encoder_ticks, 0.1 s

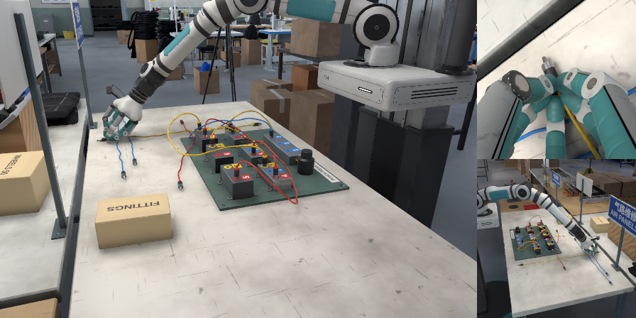R joints 32 71 61 58 23 100, 799 -358 22, 64 -1 -77, -77 2 -64, 7, tips 0 -11 147, 12 -4 147, 7 9 147, -8 9 147, -11 -4 147. Torso joints 728. Base. Camera 791 914 437, -31 -87 -39, -94 34 0
2407,2854,2737,2704,2306,3191,7,0,-11,147,12,-4,147,7,9,147,-8,9,147,-11,-4,147,728,0,0,2048

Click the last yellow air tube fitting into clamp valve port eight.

2408,2839,2746,2694,2309,3202,5,0,-11,147,10,-3,146,6,9,146,-5,9,147,-10,-3,146,728,0,0,2048
